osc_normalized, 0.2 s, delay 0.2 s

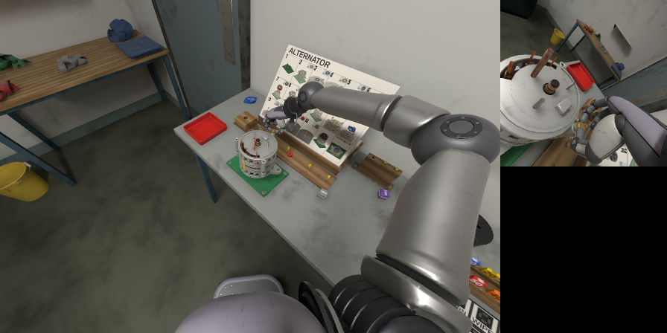R 595 -139 155, 0 -2 -100, 71 70 -2, 2, tips 14 28 90, 18 48 92, 6 37 56, -8 34 50. Base. Head -6 54. Camera 123 -10 613, 58 -6 -81, -10 -100 0

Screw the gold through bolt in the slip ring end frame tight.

[0.005, 0.000, 0.002, 0.002, 0.001, 0.002, 1.00, -0.011, -0.060, 0.029, -0.006, 0.054, 0.031, 0.000, 0.000, 0.001, 0.000, 0.000, 0.000, 0.000, 0.000, 0.000, 0.000, 0.000]
